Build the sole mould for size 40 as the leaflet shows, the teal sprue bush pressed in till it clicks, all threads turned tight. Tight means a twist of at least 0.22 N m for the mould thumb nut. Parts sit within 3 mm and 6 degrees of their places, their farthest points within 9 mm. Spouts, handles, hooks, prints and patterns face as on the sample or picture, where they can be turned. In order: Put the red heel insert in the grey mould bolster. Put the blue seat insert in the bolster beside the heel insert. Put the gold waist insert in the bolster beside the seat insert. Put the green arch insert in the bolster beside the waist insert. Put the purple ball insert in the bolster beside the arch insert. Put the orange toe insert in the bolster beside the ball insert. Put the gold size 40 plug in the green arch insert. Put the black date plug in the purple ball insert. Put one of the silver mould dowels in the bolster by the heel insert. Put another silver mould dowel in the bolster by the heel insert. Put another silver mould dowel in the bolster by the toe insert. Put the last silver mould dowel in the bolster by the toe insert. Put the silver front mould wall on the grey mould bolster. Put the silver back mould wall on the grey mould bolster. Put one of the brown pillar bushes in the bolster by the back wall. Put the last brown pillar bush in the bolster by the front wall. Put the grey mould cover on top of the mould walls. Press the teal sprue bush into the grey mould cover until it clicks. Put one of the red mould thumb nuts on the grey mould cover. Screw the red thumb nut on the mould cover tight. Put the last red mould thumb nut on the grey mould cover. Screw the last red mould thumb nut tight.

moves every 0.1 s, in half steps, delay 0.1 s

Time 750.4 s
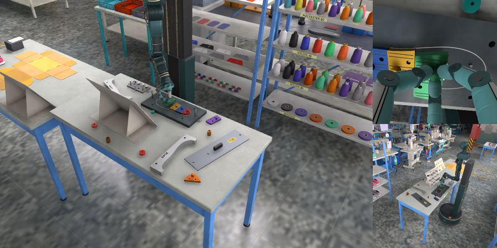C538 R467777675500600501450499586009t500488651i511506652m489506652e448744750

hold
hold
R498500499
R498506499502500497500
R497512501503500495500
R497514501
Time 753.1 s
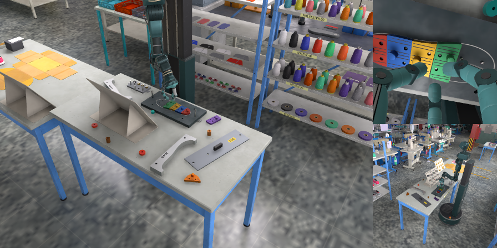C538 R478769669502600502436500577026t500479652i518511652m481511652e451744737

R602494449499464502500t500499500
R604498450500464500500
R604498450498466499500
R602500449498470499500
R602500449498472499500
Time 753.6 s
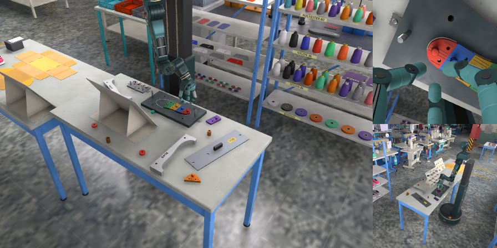C538 R506768656500600502415499553027t500478652i518511652m481511652e463740716

R602500449497474498500
R601500451497478498500
R591500454498482499500
R578500460498486499500
R556500469497490498500
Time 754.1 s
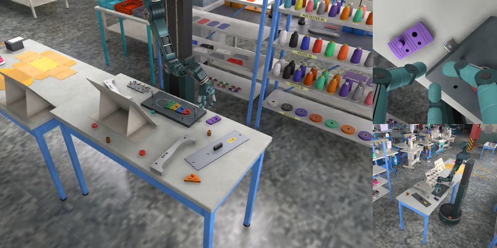C538 R531768644499600501407499536027t500478652i518511652m481511652e478729701

R537500479497494498500
R516500489
hold
hold
hold
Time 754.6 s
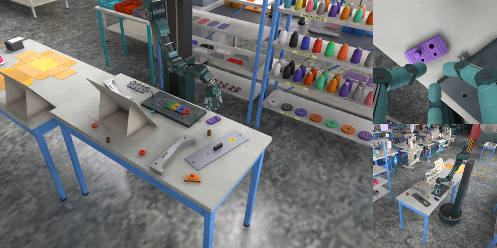C538 R536768641500600499406500533027t500478652i518511652m481511652e481727699

R500500500
R506508502500498500500
R517520504500496500500
R528538508502494501500
R540556512502490501500
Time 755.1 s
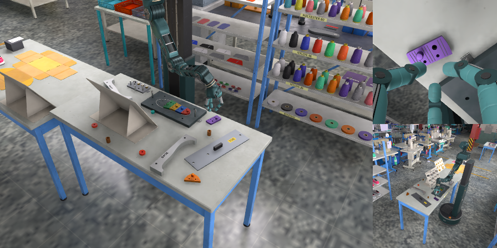C538 R539772642500600500405500531027t500478652i518511652m481511652e482726699

R538564511500488500500
R526558507
R512548503499496497500
R503542502
R498530499
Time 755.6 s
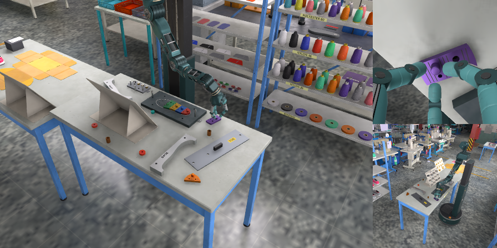C538 R545787643500600500403500525027t500478652i518511652m481511652e485724698

R498514499500500500500
R500502500
hold
hold
Rt500504500i496498500m503498500
hold
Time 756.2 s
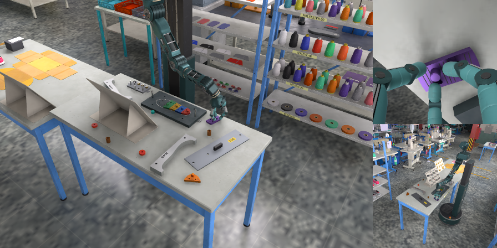C538 R545788643500600500403500525026t500479652i518510652m482511652e485724698

Rt500504500i496497500m504498500
Rt500504500i495497500m504498500
Rt500504500m504498500
Rt500504500i495497500m504498500
Rt500504500i500500499m504498500
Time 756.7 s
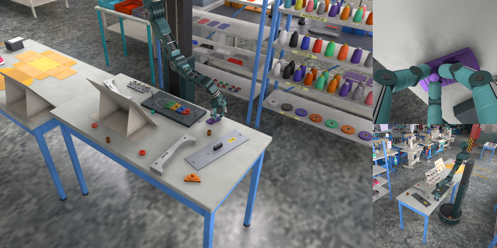C538 R545788643500600500403500525012t500485652i512507653m487508653e485724698

Rt500501500i498499499m501500500
Rt500506497i491495495m508496496
Rt500511494i483490490m515492491
Ri485491491m514492491
hold
Rt500509495
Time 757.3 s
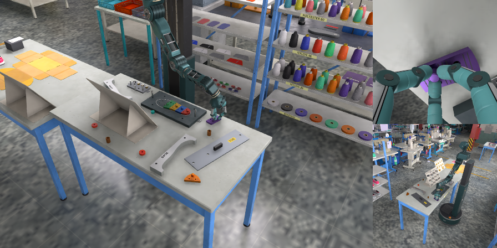C538 R545788643500600500403500525009t500487652i510506652m488507652e485724698

hold
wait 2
R500492500
R500478500
R500464500
R500452500
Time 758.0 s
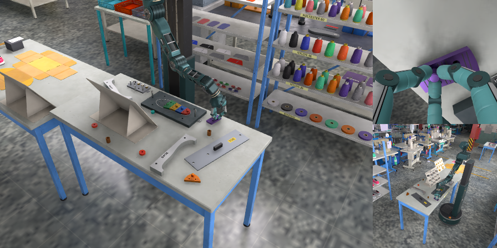C538 R545786643500600500403500525009t500487651i510506652m488507652e485724698

R494436501t500511495i485491491m515491491
R484416502500502500500t500512494i483490489m517490489
R462410504500508500500t500514493i481489488m519489488
R431422508502512501500
R404448512502516501500
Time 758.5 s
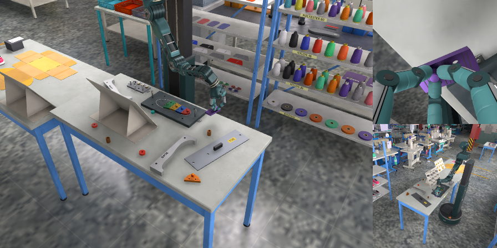C538 R539766644501600500404501528009t500487651i510506652m488507652e481727700

R389474514502518501500
R380492516501522503500
R379498515501524503500
R379500515502526501500
R381502514502528501500
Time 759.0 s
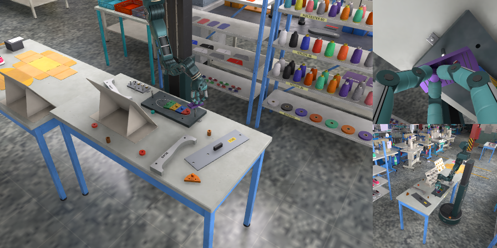C538 R510761648501600500411501546009t500487651i510506652m488507652e466736708

R381502514502530501500
R379502515501530503500
R379500515501532503500
R381500514501536503500
R381500514502538501500
